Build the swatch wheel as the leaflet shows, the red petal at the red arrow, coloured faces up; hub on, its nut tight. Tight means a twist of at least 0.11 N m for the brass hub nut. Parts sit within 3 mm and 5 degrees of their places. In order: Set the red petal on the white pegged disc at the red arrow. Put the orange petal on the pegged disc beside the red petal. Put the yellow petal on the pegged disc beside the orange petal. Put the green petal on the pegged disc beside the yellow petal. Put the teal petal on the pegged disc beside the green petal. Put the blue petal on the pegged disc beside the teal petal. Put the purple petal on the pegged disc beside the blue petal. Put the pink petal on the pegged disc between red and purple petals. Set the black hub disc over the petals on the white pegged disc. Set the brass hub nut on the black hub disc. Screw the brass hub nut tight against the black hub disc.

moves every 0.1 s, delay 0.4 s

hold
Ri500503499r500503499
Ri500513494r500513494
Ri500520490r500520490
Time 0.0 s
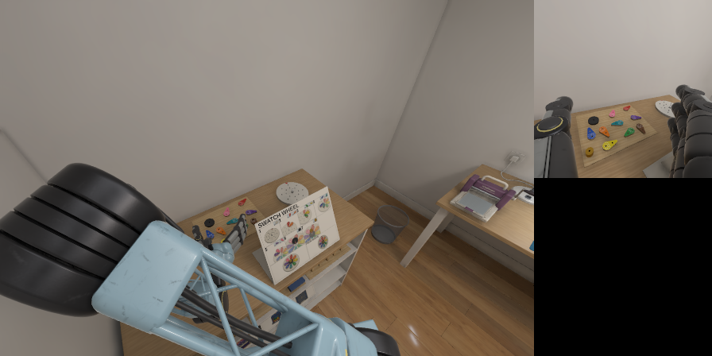C538 R455662380491506599599492510152t500408676i530590678m500590678r470590678e455545285

Ri500528482r500528482
Ri500522485r500522485
Ri500515489r500515489
Ri500508494r500508494
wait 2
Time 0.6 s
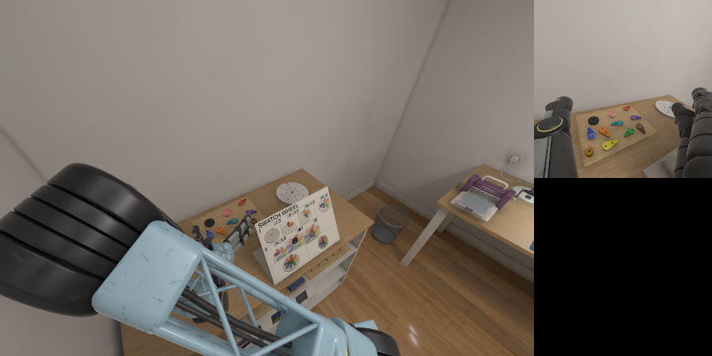C538 R455662380491506599599492510152t500407676i530613666m500590678r470613666e455545285

R500498500498500500500t500504500m500497500
R500495500495500500500t500507500m500493500
R501491500490500499500t500510500m500490500e530470494
R501487500486500499500t500511500m500489500e542460486
R500485500483500499500t500510499m500490499e551456480
R501484500481500498500t500508499m500490499e557457480
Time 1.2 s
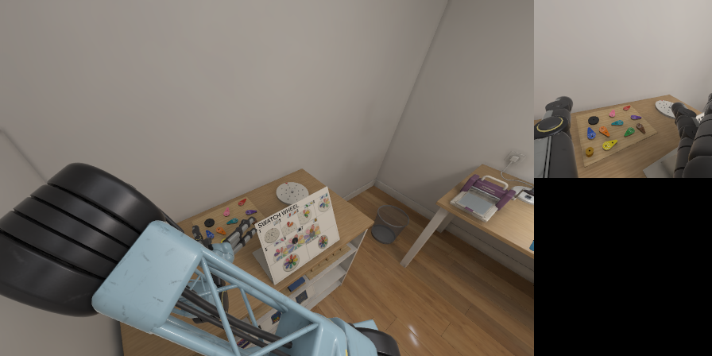C538 R455661380491508599599492510152t500409676i530625657m500588678r470625657e457542284

R501483501480500498500t500506499m500490499e559460482
R501483501480500498500t500506500m500489500e559465485
R500484500480500498500t500507500m500489500e555471489
R499485500482500499500t500508500m500488500e549477494
R499486501484500499500t500508500m500488500
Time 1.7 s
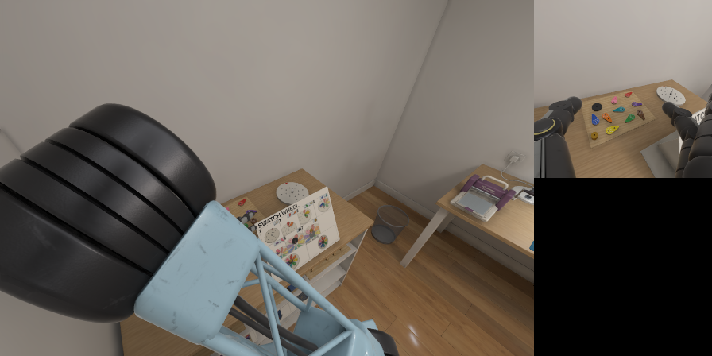C538 R455656381491530595599492512127t500423676i530625657m500573678r470625657e476526278

R500487502485500499500t500509500m500488500
R500489502487500499500t500509500m500488498
R500492501490500499500t500509500m500488492
R499496500t500509500m500489487
Rt500509500m500490485
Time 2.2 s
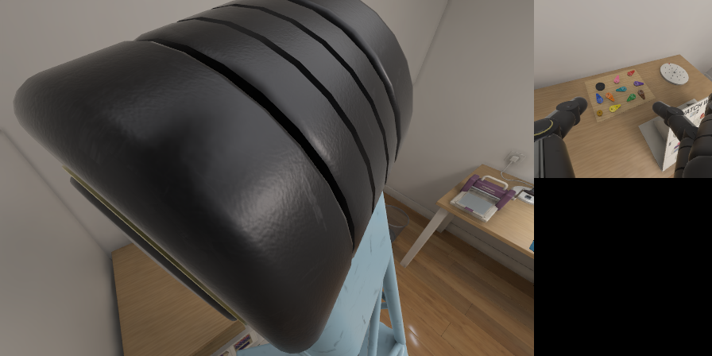C538 R455649381493558581599493514101t500432676i530625657m500556678r470625657e501513274

Rt500509500m500496492
Rt500510497m500496495
Rt500511491m500496498
Rt500512486
Rt500511484 B500500496
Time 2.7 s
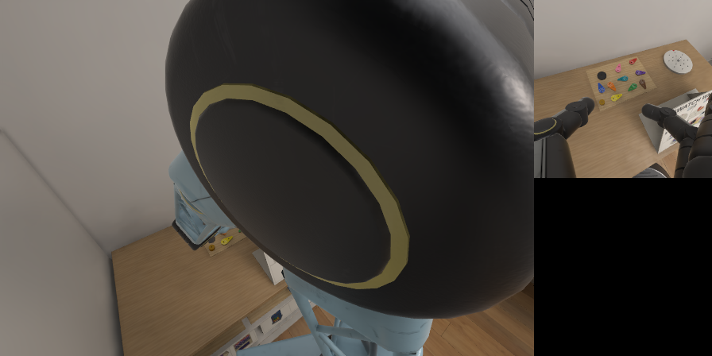C538 R455646381493569572599494515068t500445676i530625657m500536663r470625657e510510275

Rt500509491 B500500489
Rt500501502i500498502m500496498r500498502 B500500479
R501500501t500495505i500499500m500500499r500499500 B500500470
Rt500498499m500501500 B500500462
R501500501t500503495i500501499m500502501r500501499 B500500454
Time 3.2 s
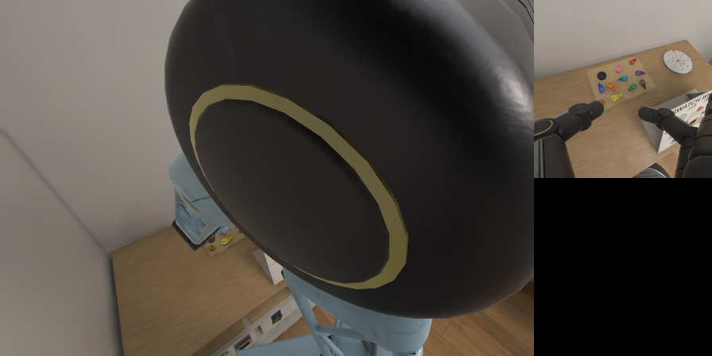C538 R455646381494569572599494515048t500461664i530625657m500532660r470625657e510510275

Rt500501498i500503497m500500501r500503497 B500500447
R501500501t500502500i500503497m500496499r500503497 B500500440
Rt500502499i500503497m500500501r500503497 B500500435
Rt500501498m500499499 B500500429
R501499500t500502497i500502498m500497499r500503498 B500500425
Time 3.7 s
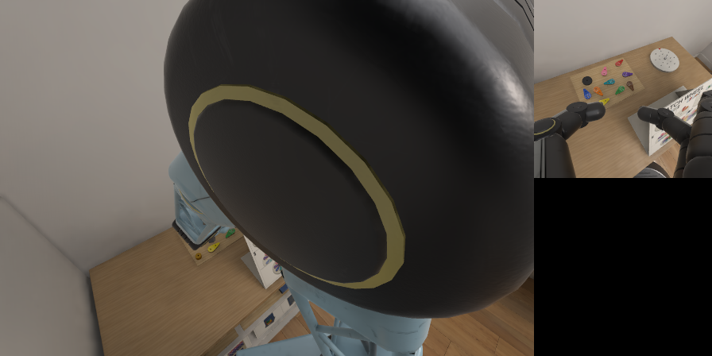C538 R456646381494569572599494515045t500463660i530620661m500531660r470620661e510510275

Rt500501499i500505496m500502500r500505496 B500500421
R501500500i500503497m500502501 B500500419
Ri500505496 B500500417
Ri500505496 B500500416
Rr500502498 B500500416
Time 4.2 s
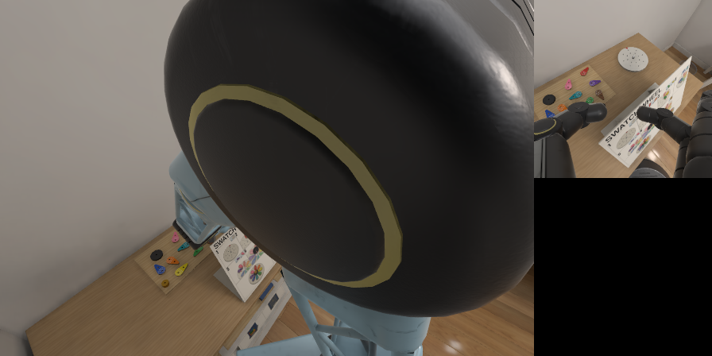C538 R456646381494569572599494515041t500465658i530620661m500529659r470620661e510510275

B500500417
B500500420
B500500423
B500500428
B500500432
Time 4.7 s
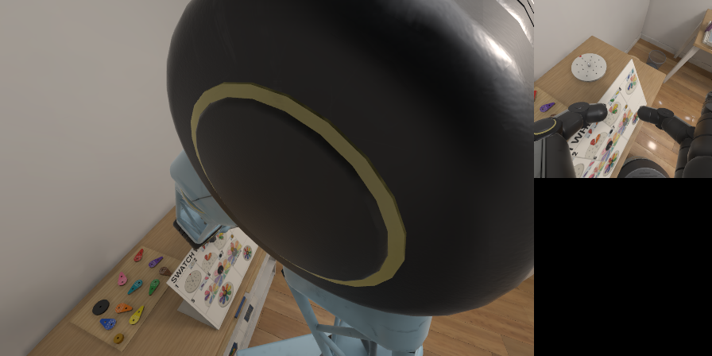C538 R456646381494569572599494515042t500466658i530623658m500531660r470623658e510510275

B500500438
B500500444
B500500452
B500500459
R499500499 B500500467
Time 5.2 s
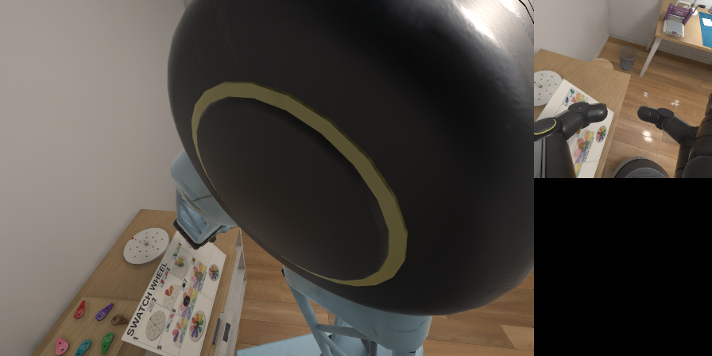C538 R456646381493569572599494515042t500466658i530625657m500531660r470623659e510510275

B500500476
B500500485
R499499499 B501500493
B507500498
B519500501
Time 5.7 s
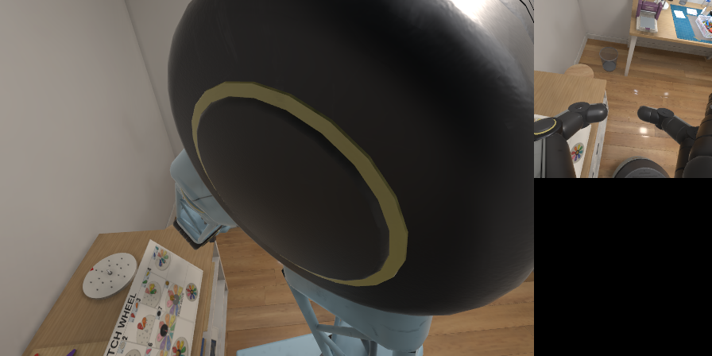C538 R456646381493569572599494515042t500466658i530625657m500531660r470623659e510510275

B533500501
B545500501
B555500501
B562500501
B566500500
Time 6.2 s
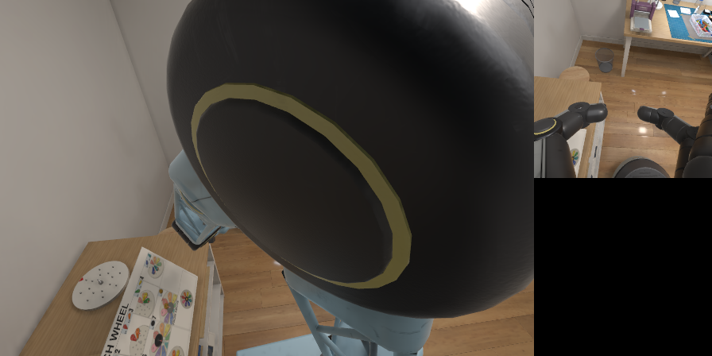C538 R455646381493569572599494515042t500466658i530625657m500531660r470623659e510510276

B567500500
B564500500
B557500501
B548500500
B537500500
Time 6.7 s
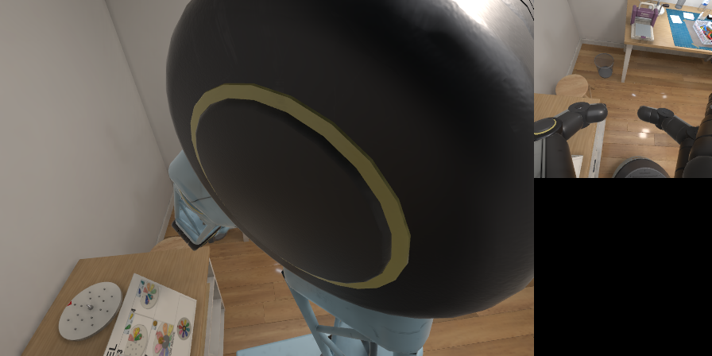C538 R455646381494569572599494515042t500466658i530625657m500531660r470623659e509510278

B523500500
B510500501
B502500506
B499500516
B499500527
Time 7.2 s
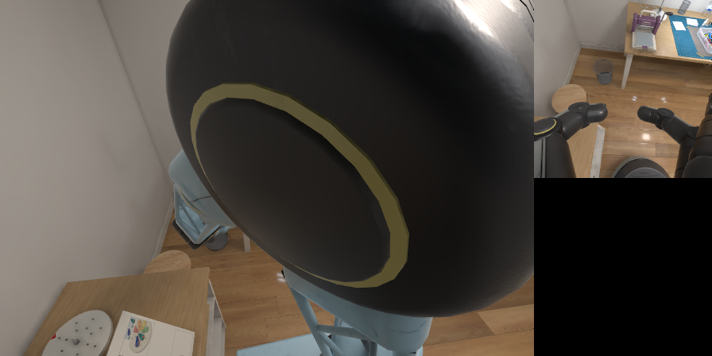C538 R455646381494569572599494515042t500466658i530625657m500531660r470623659e510510275

R499500499 B500500537
B500500547
B499500556
R500500500500499500500 B499500563
R500500499 B500500569
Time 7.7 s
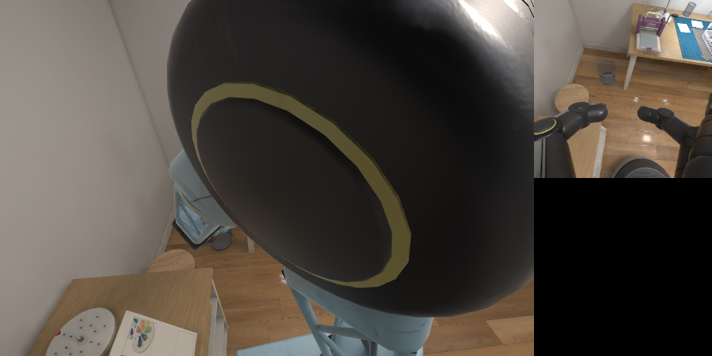C538 R455646381493569572599494515042t500466658i530625657m500531660r470623659e510510275

R500500500 B500500575
B500500579
B500500581
B500500581
R500500500 B500500581
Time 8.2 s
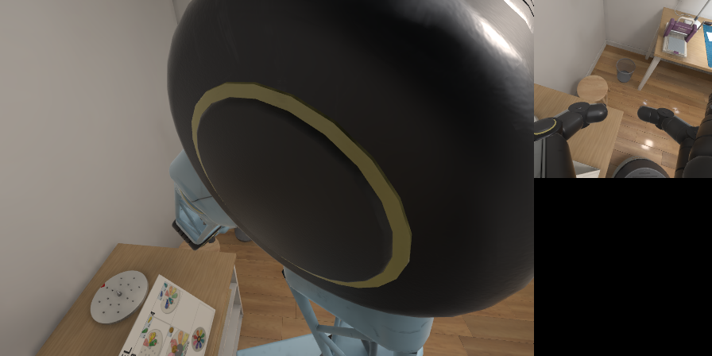C538 R455646381493569572599494516042t500466658i530625657m500531660r470623659e510510275

B500500579
B500500576
B500500570
B500500564
B500500557
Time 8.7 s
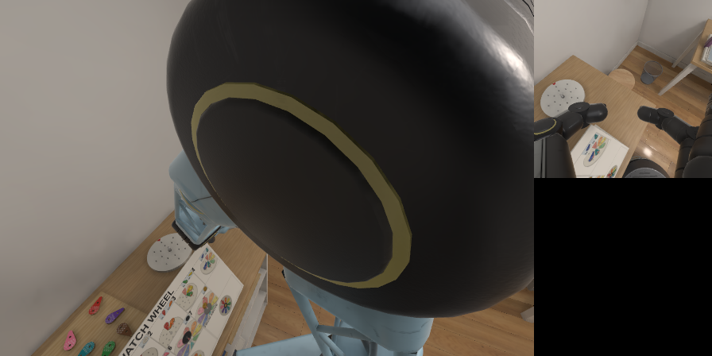C538 R455646380493569572599494516042t500466658i530625657m500531660r470623659e510510275

R501500501 B500500549
B500500539
R502500501 B500500529
B500500518
B500500508
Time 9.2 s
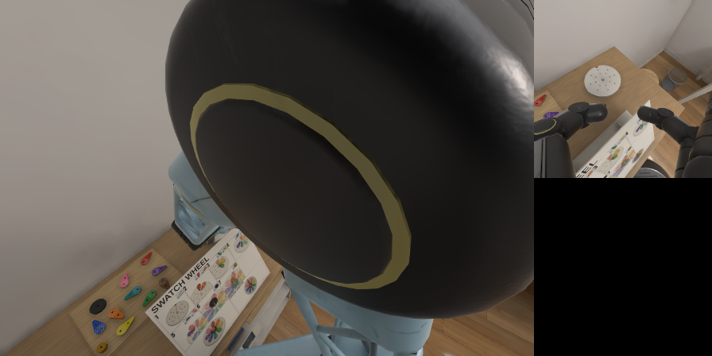C538 R455646380493569572599494516042t500466658i530625657m500531660r470623659e510510275

R501500501
hold
hold
R500499500500501500500
hold
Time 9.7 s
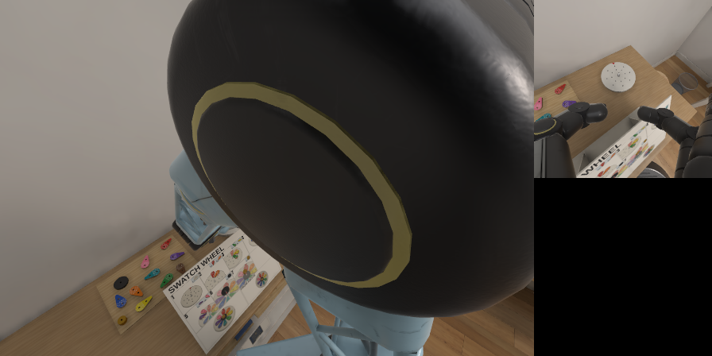C538 R455646381493569572599494516042t500466658i530625657m500531660r470623659e510510275

R500500500
hold
hold
hold
R495499504499502502500
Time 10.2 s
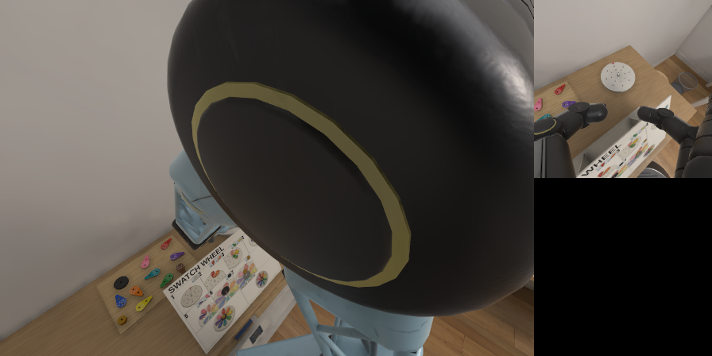C538 R455646381494569572599494515042t500466658i530625657m500531660r470623659e510510275

R489498509499504505500
R479497516498508511500
R472497522496512516500
R464496527494516521500
R461498530493519525500
R461501529492522527500
R464505526491523528500
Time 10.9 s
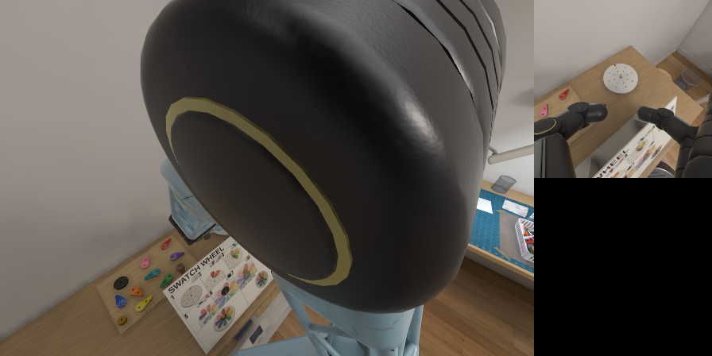C538 R451646384493570571600501509042t500466658i530625657m500531660r470623659e506511276

R469508521490523528500
R474510516489523528500
R479511512489524528500
R483513510488524527500
R485515506487524526500
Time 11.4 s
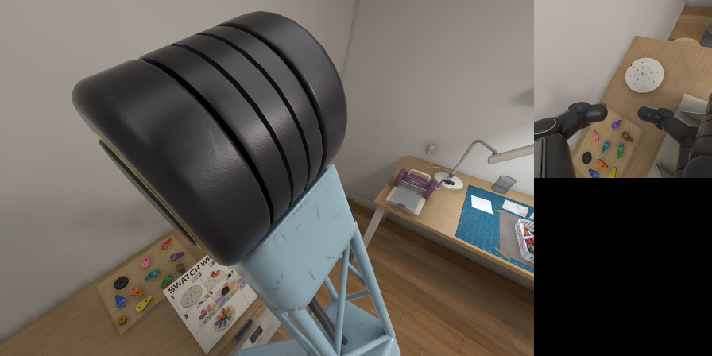C538 R432646398486574565587541472042t500466658i530625657m500531660r470623659e493517283

R487515505487524525500
R489516502486524525500
R490517500486524525500
R493517500485525524500
R494517498484525523500
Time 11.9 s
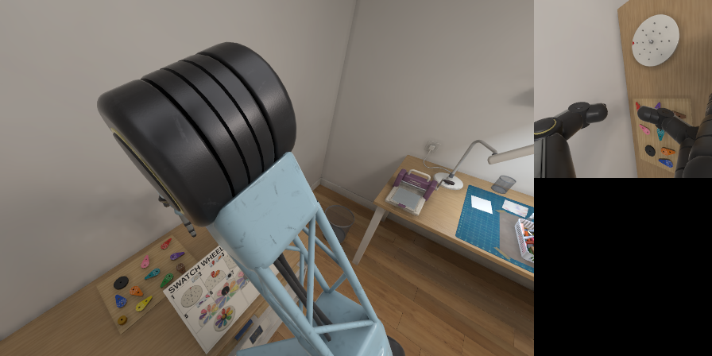C538 R420653404475578557534562430042t500466658i530625657m500531660r470623659e488522295

R495517497483524522500
R496518497483524522500
R497519496482525522500
R497519495481525521500
R498519495481524520500
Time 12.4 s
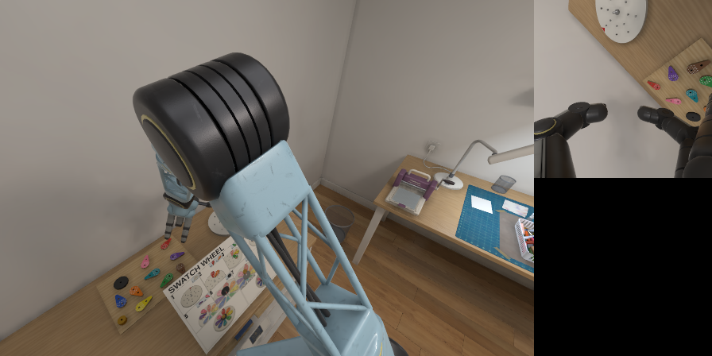C538 R415661404467579551480547414042t500466658i530625657m500531660r470623659e488524304

R499518495481523520500
R499519493481523519500
R499518494480523518500
R497518494479523518500
R498519495478524518500
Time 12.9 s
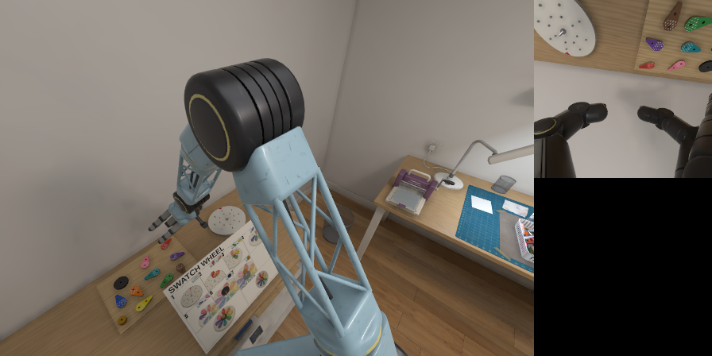C538 R413670402458580543432504426042t500466658i530625657m500531660r470623659e494527319

R498519495477524518500
R497519495477524517500
R497519495476524517500
R495519496476523516500
R495518497475523516500
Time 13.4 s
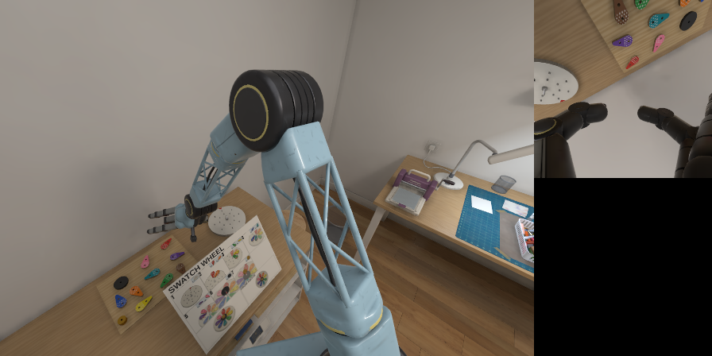C538 R412681399449579534414456473042t500466658i530625657m500531660r470623659e508534341

R494517498476522515500
R495515499478519513500
R495512499482515510500
R496508499487510507500
R497505498492507505500
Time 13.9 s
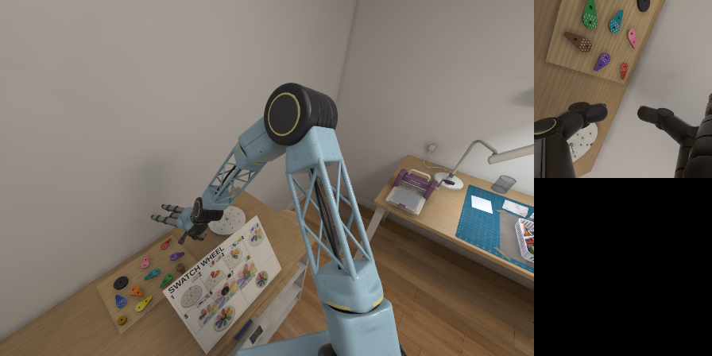C538 R409689397441576527428435526042t500466658i530625657m500531660r470623659e519545358

R500503499496503503500
R500501499498501501500
hold
R500500500
hold
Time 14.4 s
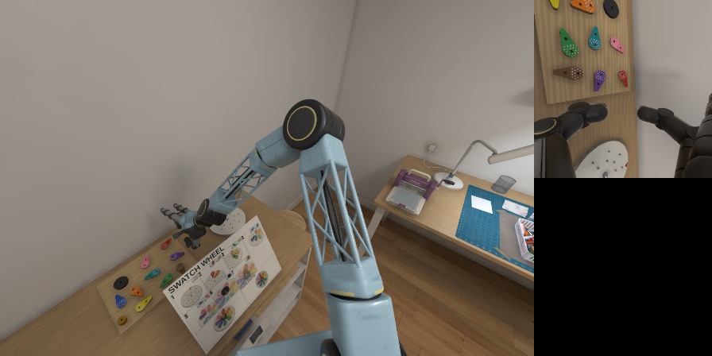C538 R407695397436573521450438561042t500466658i530625657m500531660r470623659e529558371

hold
R499501500498502500500
R496503501496504500500
R493505502492509499500
R491507503488513499500
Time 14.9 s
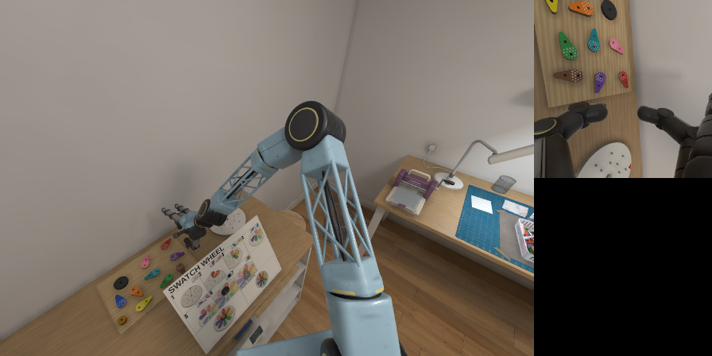C538 R407695397435573521451439562042t500466658i530625657m500531660r470623659e529559371

R488509502484517498500
R487512503482520498500
R486511504483520497500
R488510504485519497500
R489508503487518498500
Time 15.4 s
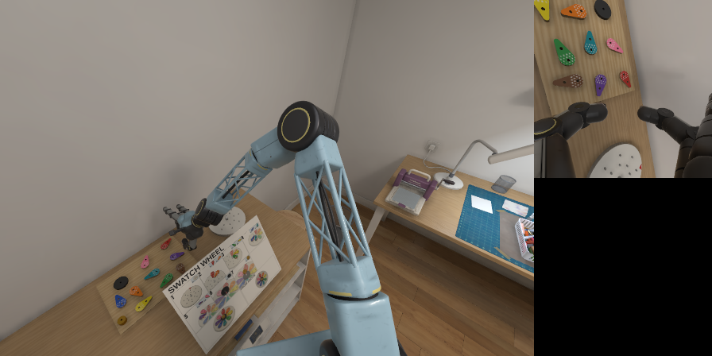C538 R405697397438576520458447573042t500466658i530625657m500531660r470623659e524558370

R490508503488517498500
R490509503489517497500
R488509503489518497500e450499468
R488509502489519497500e454504471
R489511504488520496500e456508472
